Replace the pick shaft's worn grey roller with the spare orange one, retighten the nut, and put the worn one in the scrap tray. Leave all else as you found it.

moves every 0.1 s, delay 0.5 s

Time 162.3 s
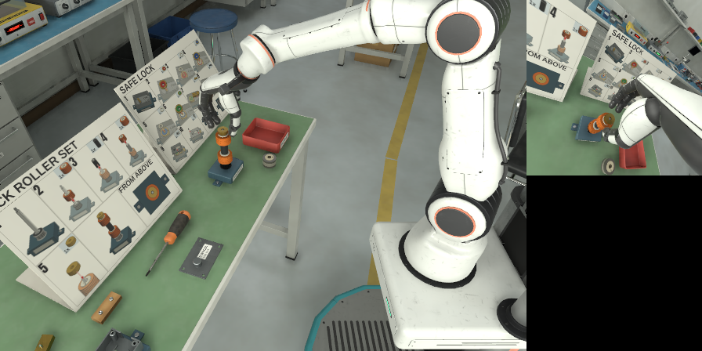C543 R471663479501600500425500566051t521531676i533603678m509603678r486557594l469555585e577560406

Rt501504498i499496498m500499499
Rt503519493i498489495m499494495r500501496l501501497
Rt504532487i497482493m499487492r500500496l501501496
R500499499500501500500t504526491i497484495m500489495r500500496
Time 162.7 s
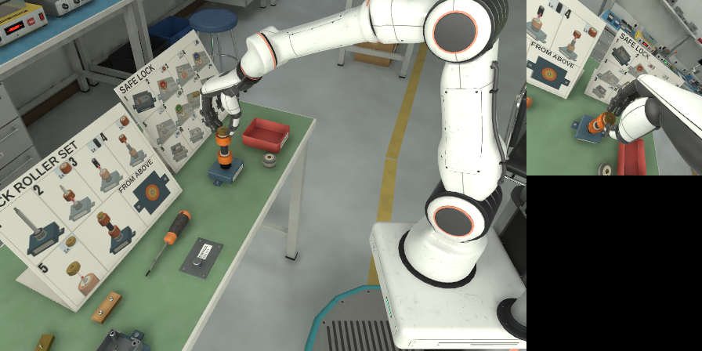C543 R471665479500600501417500556027t521542677i533590678m509591678r486557594l469555585e577561407

R500499499500507500500t504523492i497485495m500491496r500500496l501501496
R500498499500513500500t504525492i497484495r500500496
R500498499500515500500t506529489i497483494m499488495r500501496l501501497
R500498500501516500500t508532488i497481493m499486494r500501496l500501497
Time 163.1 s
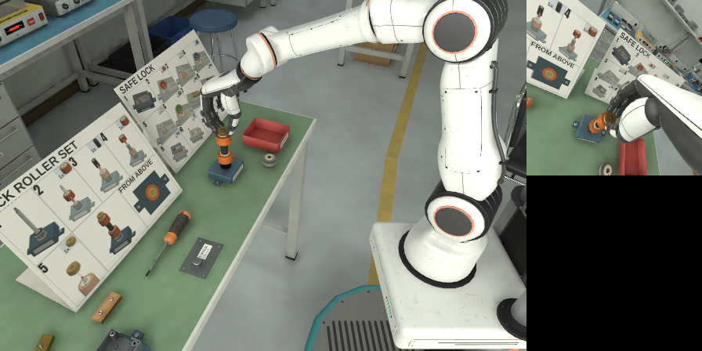C543 R471665479500600500418500557019t521546676i534587678m508586677r486558591l470556583e577561407

R501498500501517500500t510534487m499484493r499501496l500501497
R501498500501517500500r499501496l500501497
R501498500501516499500t512534487l500501497
R500498500500517499500
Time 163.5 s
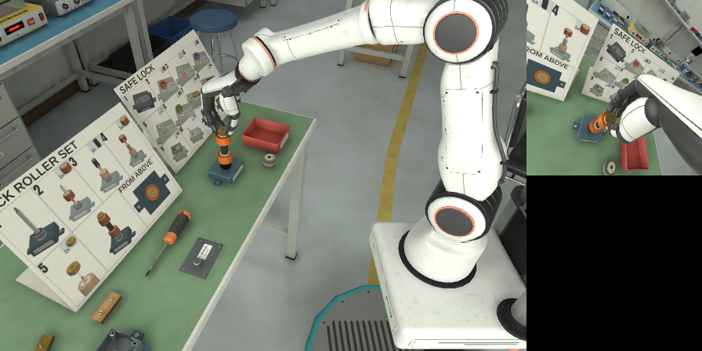C543 R471665479500600499424501564019t518546676i533586678m509586677r486557587l470557578e577561406

R500498501500517500500t514534487i496481493r500502498l500501499
R500497501501517500500
R501497501501517499500t517534487r500502499
R501498501501516499500
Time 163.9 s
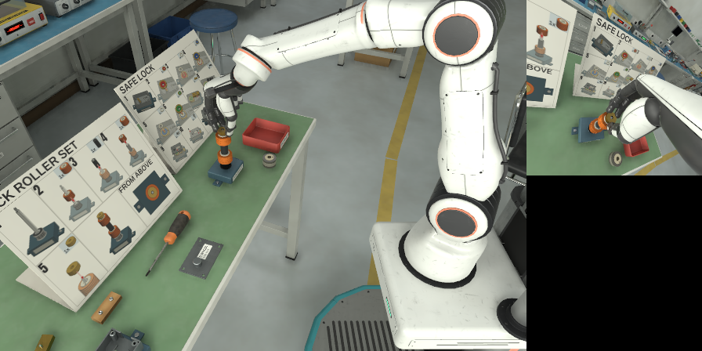C543 R471665479500600499443500582017t515547675i535585678m508585677r486558582l469559574e576561405

R502498501501513499500
R502498502500509499500
R502498502500507500500
R502499500500498500500
